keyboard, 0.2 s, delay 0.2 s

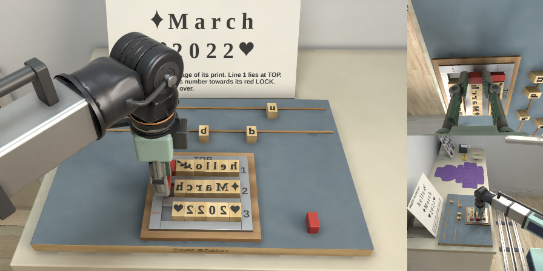R -74 515 398, 0 100 0, 2 0 100, 27. Camera 584, -1 72 70, 100 1 0

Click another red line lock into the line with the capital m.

> f4 x9
